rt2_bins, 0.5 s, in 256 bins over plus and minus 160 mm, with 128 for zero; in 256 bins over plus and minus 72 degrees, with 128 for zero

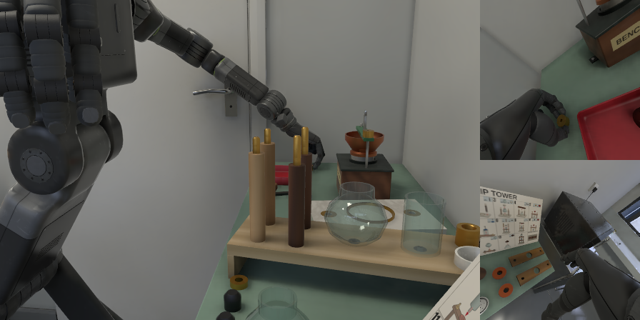R 287 -500 349, 0 0 -100, 50 -87 0, 96, tips 15 -12 123, 21 106 124, 4 106 125, -13 107 122, -28 104 102. L 455 495 18, 4 4 -100, -98 -17 -5, 21, tips 15 -30 124, 24 -66 125, 6 -66 126, -10 -40 66, -21 -39 60. Base. Camera 440 -759 377, -15 95 -26, 99 15 -3

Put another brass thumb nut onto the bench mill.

0 128 128 128 128 128 128 0 128 128 128 128 128 128 128 128 128 128 128 128 128 128 128 128 128 128 128 128 128 248 129 118 125 127 132 126 128 131 127 128 128 126 128 128 126 128 128 128
